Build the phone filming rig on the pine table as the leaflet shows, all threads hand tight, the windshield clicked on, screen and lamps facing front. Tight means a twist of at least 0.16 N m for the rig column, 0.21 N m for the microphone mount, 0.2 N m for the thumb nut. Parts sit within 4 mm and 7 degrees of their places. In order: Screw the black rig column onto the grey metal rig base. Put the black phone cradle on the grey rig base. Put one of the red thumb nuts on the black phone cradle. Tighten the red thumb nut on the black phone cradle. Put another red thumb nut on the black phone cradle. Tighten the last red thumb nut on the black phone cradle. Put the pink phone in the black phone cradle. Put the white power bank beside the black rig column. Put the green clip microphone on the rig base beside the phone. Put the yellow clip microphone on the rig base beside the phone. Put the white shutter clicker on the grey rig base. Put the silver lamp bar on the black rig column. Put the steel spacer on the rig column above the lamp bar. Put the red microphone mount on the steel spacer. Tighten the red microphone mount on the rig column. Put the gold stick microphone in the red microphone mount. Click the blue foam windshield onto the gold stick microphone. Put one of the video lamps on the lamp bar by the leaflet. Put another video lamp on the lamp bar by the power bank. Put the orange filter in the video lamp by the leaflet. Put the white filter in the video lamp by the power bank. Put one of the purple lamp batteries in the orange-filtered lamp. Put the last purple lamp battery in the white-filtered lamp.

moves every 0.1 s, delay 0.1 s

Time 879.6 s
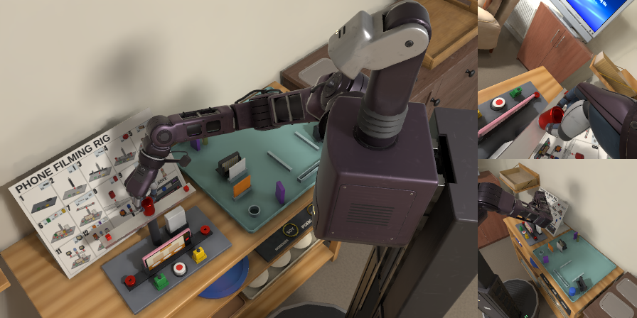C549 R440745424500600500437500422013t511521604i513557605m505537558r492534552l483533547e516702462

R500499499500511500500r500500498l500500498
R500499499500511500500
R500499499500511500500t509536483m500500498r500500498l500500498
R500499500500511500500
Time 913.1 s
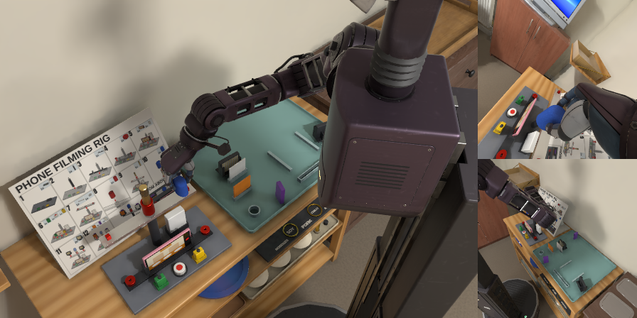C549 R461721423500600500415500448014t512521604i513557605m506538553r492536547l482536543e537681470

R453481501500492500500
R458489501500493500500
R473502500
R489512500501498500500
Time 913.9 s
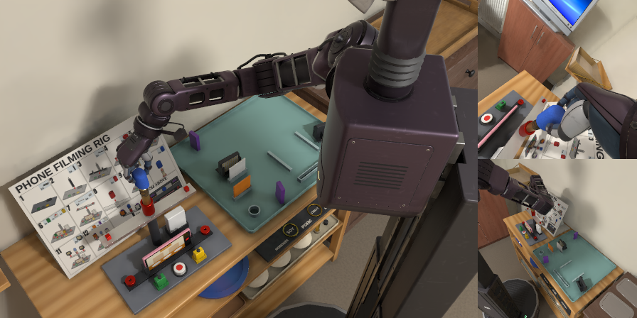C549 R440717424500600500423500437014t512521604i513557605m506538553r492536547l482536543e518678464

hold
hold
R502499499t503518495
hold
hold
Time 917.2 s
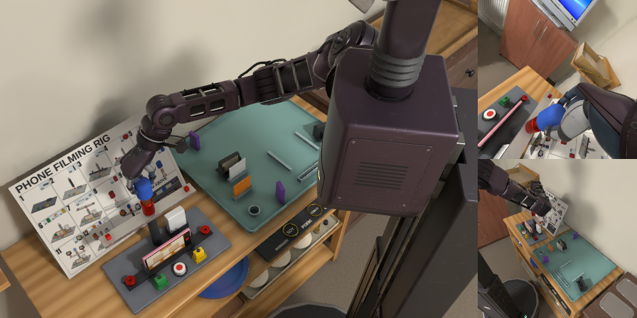C549 R440727424502600502422503437020t512517605i513561606m506538553r492536547l482536543e518680461

R501502499r499500500
R501503499t505538483
R500504499
R500506499
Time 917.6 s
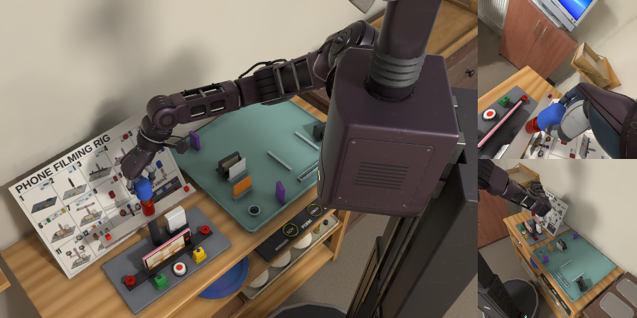C549 R440727424502600502422502437019t512519604i512562605m506538553r491536547l482536543e518680461

R500507499
R501508500
R501509500
R500511500
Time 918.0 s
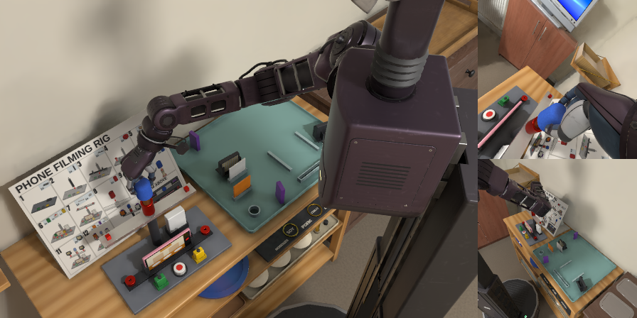C549 R440727424501600502422502437018t512519604i512562605m506538553r491536547l481536543e518681461

R500512499
R501512500
R501514500
R498501499500500500500
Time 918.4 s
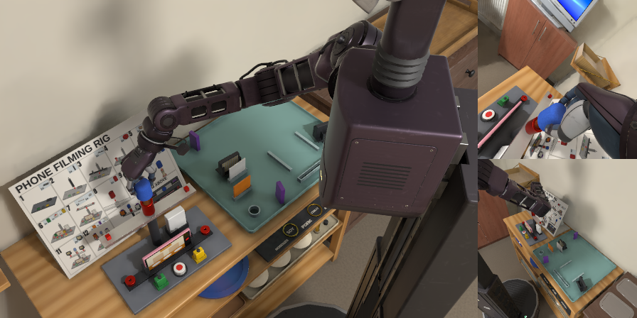C549 R440728424501600501422501437018t512519604i512562605m506538553r491536547l481536543e518681461

hold
hold
hold
hold
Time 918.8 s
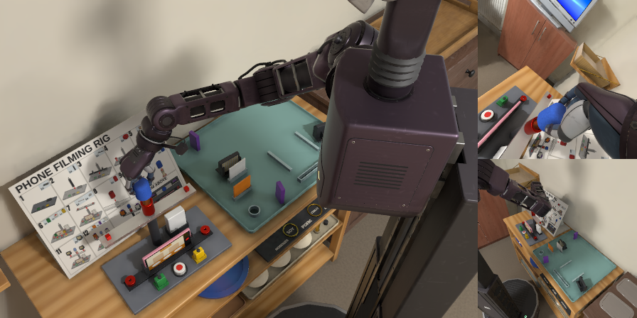C549 R440728424501600501422501437018t512519604i512562605m506538553r491536547l481536543e518681461

hold
hold
R499500499
hold
hold
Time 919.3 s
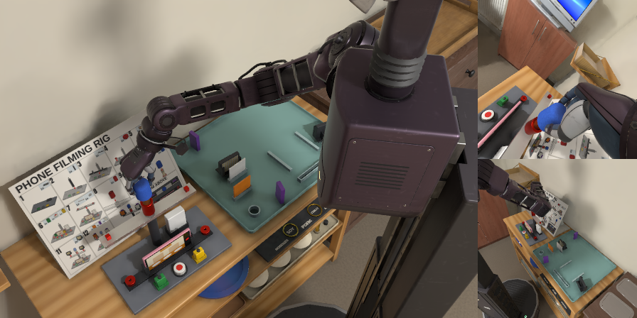C549 R440728424501600501422502437018t512519604i512562605m506538553r491536547l481536543e518681461

hold
hold
R500500499
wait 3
Rt502526492i504473492
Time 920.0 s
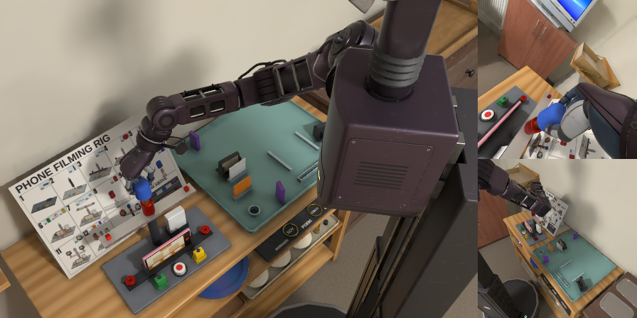C549 R440728424501600501422501437019t512519604i512562605m506538553r491536547l481536543e518681461

Rt500506499i501493499
Rt500499500i500501500
Rt500497500i500504500
Rt500493500i500506500m500500501r500500501l500500501
Rt501487500i501512500m500499504r500499504l500499503
Rt501490500i501507500m500498506l501498504
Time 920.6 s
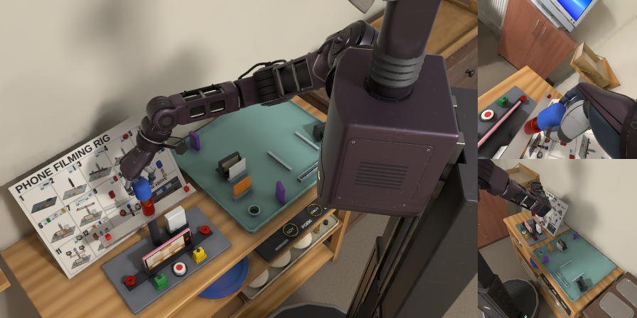C549 R439728424501600501422501437025t512515604i512566605m506538553r491536548l481536543e518681461

Rt501495500i501502500m500499506r500498505l500499503
R501498499t499500500i500498500m500500505r500500503l501499504
R501494499t500501500r500500502
R500488499i500499500m500500502r500500502l501499502
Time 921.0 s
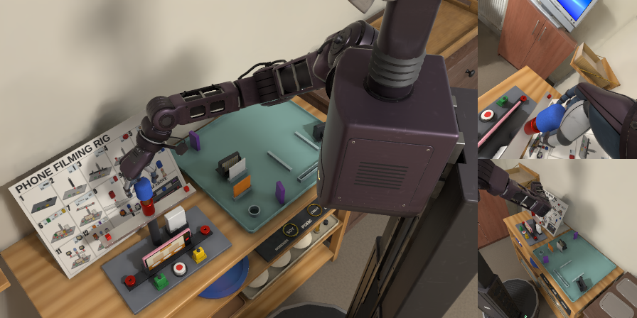C549 R439728424501600501422501437036t513506604i513573605m506537560r491534553l482534547e518681461

R500479499t500501500l500500501
R501476499l500500501
R501483499
R500493499
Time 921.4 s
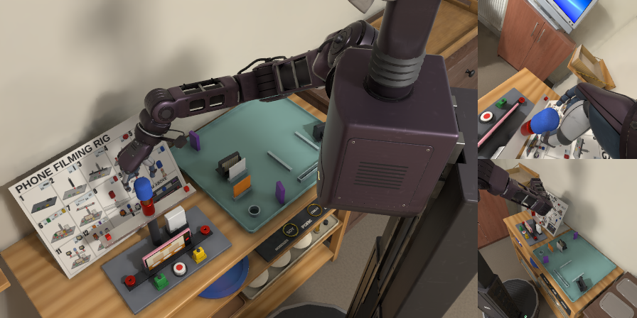C549 R440721424501600501422501437035t513507604i513572605m506537562r491534555l482533549e518679463

hold
hold
R508490504500508501500t500497500i500502500
R516482510499515501500t500486500i500514500
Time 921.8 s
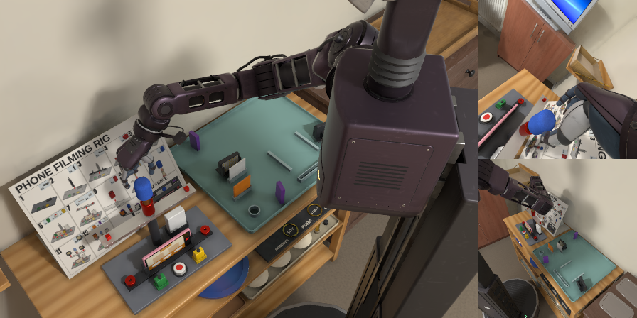C549 R439719424501600501422501437035t513507604i513572605m506537562r491534555l482533550e517678463

R524483516499520502500t500484499i500515499
R528492519499520502500i500511498
R530499521499520503500
R530503522499520502500i500503499
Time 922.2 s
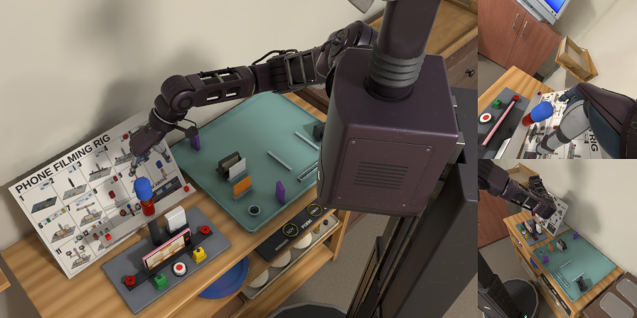C549 R447714430498600500410499457056t512492604i512585605m506537562r491534555l482533550e528678469

R529505521499520502500
R529507521499520502500
R529508521499520502500
R529509521499520502500
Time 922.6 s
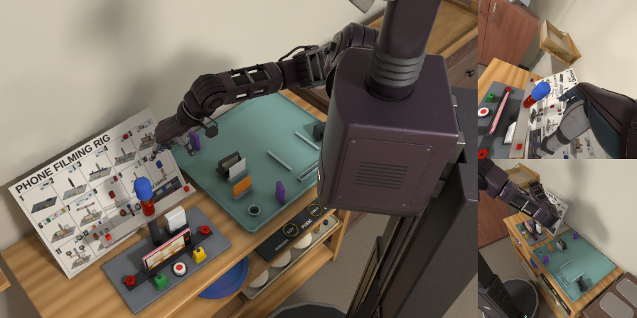C549 R459715439495600499402495484058t513491603i512586605m506537562r491534555l482533550e543679473

R529510521499520502500
R529511521500521502500
R529511521500520502500
R528511520499520502500
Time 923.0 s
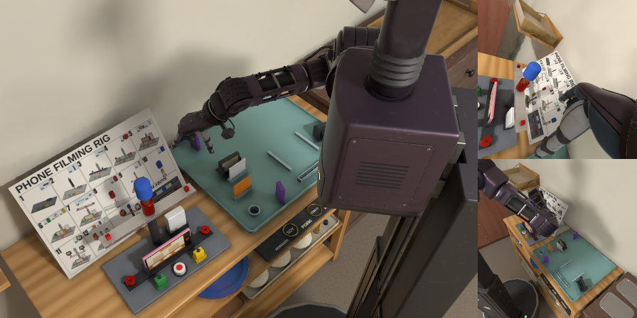C549 R470719448491600499401492512058t513491603i512586605m506537562r491534555l482533550e558679474

R528511521499520502500
R528511521499521502500
R529511521500521502500
R528511520500520502500
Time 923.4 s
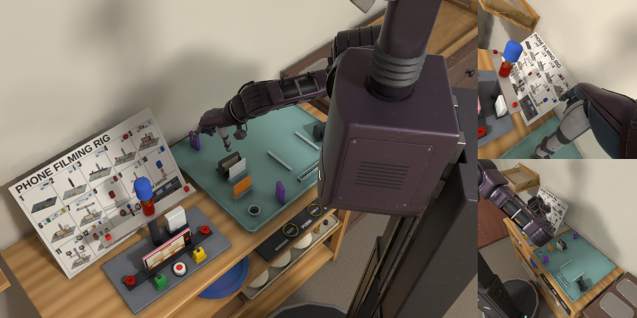C549 R481723457488599500408489538058t513491603i512586605m506537562r491534555l482533550e572680469

R528511520500520502500
R527511521499520502500
R528511521499521502500
R528511520500521502500
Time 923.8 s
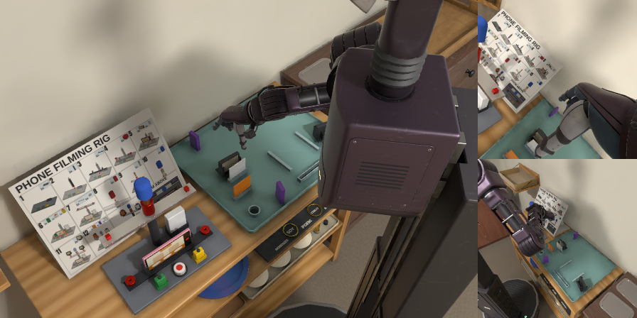C549 R493727465485599503423487562058t513491603i512586605m506537562r491534555l482533550e584681461

R528511520500520502500
R527511520499520502500
R527511521499520502500
R527511521499521502500
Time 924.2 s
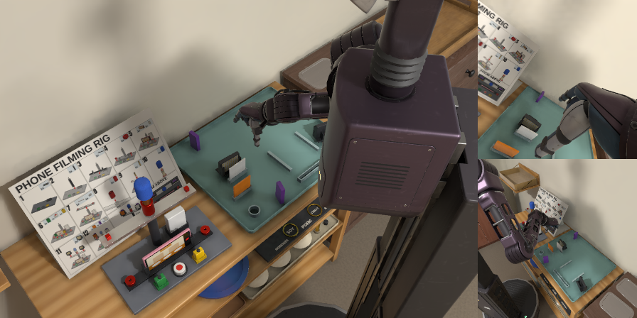C549 R504732474483598505443486581058t513491603i512586605m506537562r491534555l482533550e592683451

R527511520500521502500
R527511520500520502500e507504482
R528511520499520502500
R528511521499520502500
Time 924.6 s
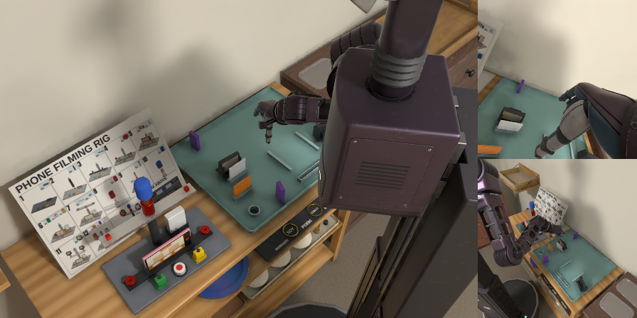C549 R515736483482598509469485594058t513491603i512586605m506537562r491534555l482533550e596685442

R527510521499521502500
R527510521499521502500
R526510520499520502500
R527511521500520502500
